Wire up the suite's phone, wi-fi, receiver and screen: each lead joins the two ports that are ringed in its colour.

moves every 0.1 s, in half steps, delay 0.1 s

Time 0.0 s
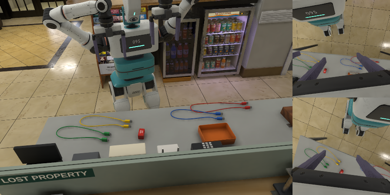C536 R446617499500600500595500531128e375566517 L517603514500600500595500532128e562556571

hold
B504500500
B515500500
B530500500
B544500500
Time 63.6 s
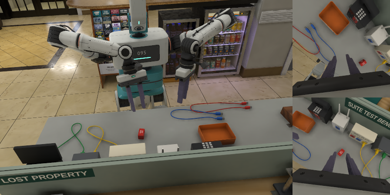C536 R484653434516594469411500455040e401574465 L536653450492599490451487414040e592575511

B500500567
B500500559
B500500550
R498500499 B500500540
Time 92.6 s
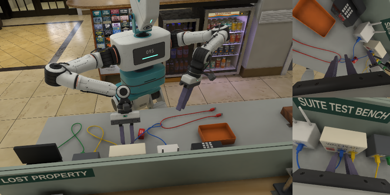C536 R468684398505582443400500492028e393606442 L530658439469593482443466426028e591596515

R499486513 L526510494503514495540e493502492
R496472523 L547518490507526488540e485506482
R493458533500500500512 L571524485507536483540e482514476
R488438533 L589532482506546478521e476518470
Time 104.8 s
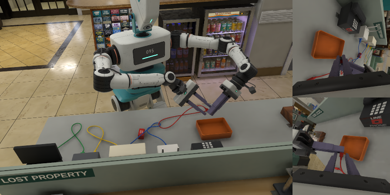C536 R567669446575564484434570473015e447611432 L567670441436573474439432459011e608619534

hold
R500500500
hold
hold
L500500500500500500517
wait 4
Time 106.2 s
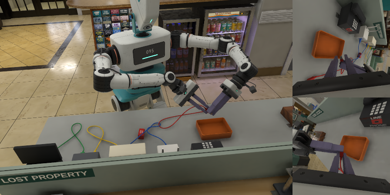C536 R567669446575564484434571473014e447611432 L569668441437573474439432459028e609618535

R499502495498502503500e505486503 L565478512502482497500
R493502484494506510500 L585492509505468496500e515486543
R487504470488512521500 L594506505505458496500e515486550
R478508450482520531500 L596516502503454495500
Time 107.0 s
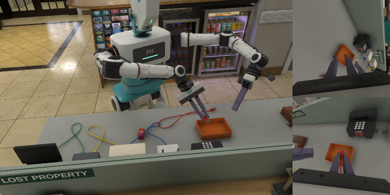C536 R560672431545580460411540478014e459599439 L599668443456577454459437434028e613615548

R471522430483522546500 L502500501500498500500
R477534443487516534500 L498500499
R488540456493510521500
R495540469495504509500
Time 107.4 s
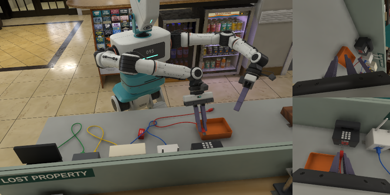C536 R553678415506583445400502492014e478603448 L601668443458577453461437433028e613615549

R499532481
R500518491
R500508496
hold
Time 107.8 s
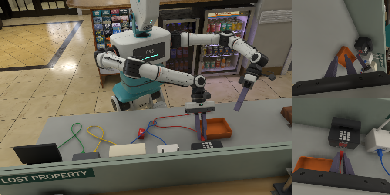C536 R553683411504582443400500493014e478605448 L601668443458577453461438433028e613615549

hold
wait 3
R500500496
R499500490
R499502486
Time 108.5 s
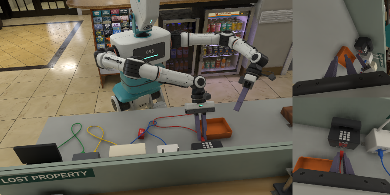C536 R553684410505582443400501493014e478606447 L601668443458577453461437433028e613615549

R500502484
R500502484
R500500484500502500500
R500500479
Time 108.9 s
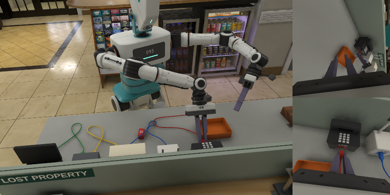C536 R553684407505582444400501493014e478607447 L601668443458577453461437433028e613615549

R502500476499500502500
R503500467
R503500463
R504500461495500497500
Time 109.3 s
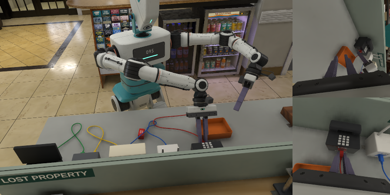C536 R553684405503583445400499494014e479608448 L600668444458577453460437433028e613615549

R503500458
R503500463
R502500464
R501500473
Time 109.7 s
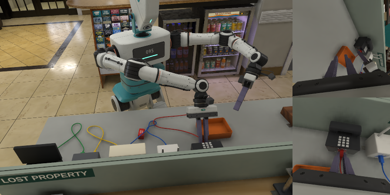C536 R553684404503583445400499494014e479609448 L600668444458577452460437433028e613615549

R500500484
R501500494497500498500
R499500502
R500500504
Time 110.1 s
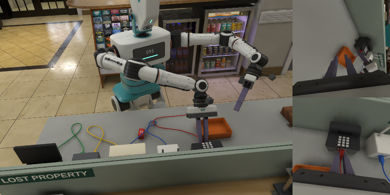C536 R553684404503583444400500494014e479608447 L601668443458577453461437433028e613615549

hold
hold
R500498504500500500514
hold
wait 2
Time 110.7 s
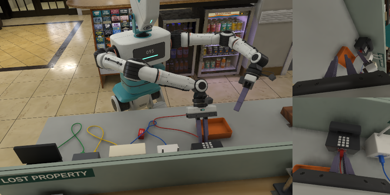C536 R553684404504582443400500494014e478608447 L601668443458577453461438433028e613615549

hold
hold
R500498504e501490503 L498502503503496499516
R499492511 L494502510505490496500
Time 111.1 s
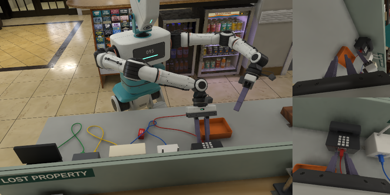C536 R553684404504582443400500494028e478608447 L601668443458577453461437433028e613615549

R497480521501498498500 L490502522511480493500
R490468533504498498500 L482506536518468489500
R476458542507496492511 L476506546524458486500
R458452550511492485500 L471508555531448486500e496454516
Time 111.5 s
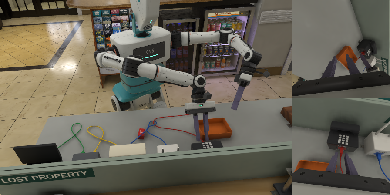C536 R551679410506583445400502492028e473600445 L597669449472585455471447420044e614610556

R439448550517486478500 L469510558535444488500e490448497
R422446552524480470500 L468512560535444490500
R412444553530476464500 L469514558538444494500
R409444554532474463500 L472516553538444498500
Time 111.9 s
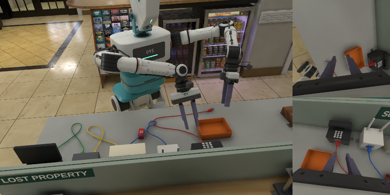C536 R540669420524586455403519484039e452593438 L592671460493594468499468405044e612602555

R416448551530474467500e312524499 L474520545536448502500
R425452547526476471500 L476524542530456503500
R439460539520480481500 L482524536523468504500
R455472527512488491500 L486520529514480503500
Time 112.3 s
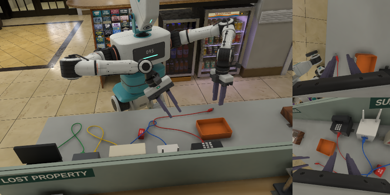C536 R522658431552583480416547473039e412597436 L586675471501600492535492407044e609598546

R471482518507494495500 L491514520508490502500
R482490511 L492510514
R491496504 L496506507
R497498501
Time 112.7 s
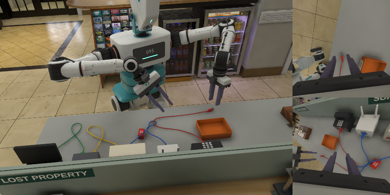C536 R514653436558581489420553472039e400600440 L583679476500600499544499410044e609598545

hold
hold
L499512497500500500488e498494496
L499526497e498500492
